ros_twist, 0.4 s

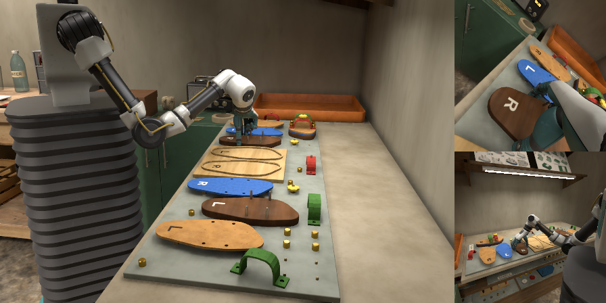R 509 -204 30, 1 1 -100, 57 82 1, 89, tips 15 -6 124, 24 96 125, 6 100 125, -10 40 66, -21 39 60. Base. Camera -57 -1359 429, 38 86 -33, 91 -41 -1

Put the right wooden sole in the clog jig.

twist: {linear: {x: 0.000, y: 0.000, z: 0.000}, angular: {x: 0.00, y: 0.00, z: 0.00}}
gripper: {position: 0.071}
thumb: {thumb_x: 0.003, thumb_y: 0.075, thumb_z: 0.002}
index: {index_x: -0.002, index_y: -0.034, index_z: 0.003}
middle: {middle_x: 0.000, middle_y: -0.035, middle_z: 0.000}
ring: {ring_x: 0.000, ring_y: -0.001, ring_z: -0.010}
little: {little_x: 0.002, little_y: 0.000, little_z: -0.008}
cmd_vel: {linear: {x: 0.000, y: 0.000}, angular: {z: 0.000}}
